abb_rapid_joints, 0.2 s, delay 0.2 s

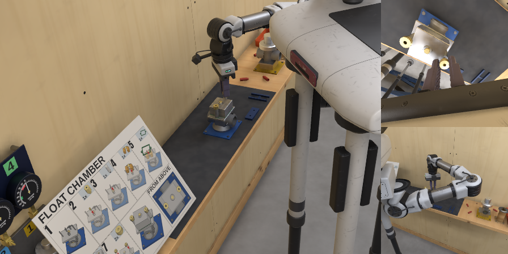R joints 18 103 -71 127 -68 97 -158, 473 264 129, -1 -1 -100, 100 1 -1, 17. Torso joints 575. Base. Camera -895 642 1004, 80 -14 -58, -25 -96 -10
MoveAbsJ [17.9,102.9,-70.7,127.1,-67.5,97.2,-157.6], vmax, fine, tool0;
g_MoveTo 16.9;
Set_torso [575.1];
Set_base [0.0,0.0,0.0];

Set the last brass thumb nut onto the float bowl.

MoveAbsJ [18.1,103.4,-71.6,127.7,-68.1,96.1,-157.6], vmax, fine, tool0;
g_MoveTo 0.0;
Set_base [-0.1,0.1,0.0];
